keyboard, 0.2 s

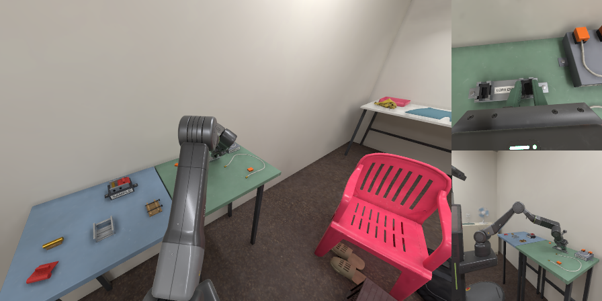R -70 557 875, -37 77 53, 82 0 57, 21. Base. Camera 591, 0 52 86, 100 0 0

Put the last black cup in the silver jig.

> z13
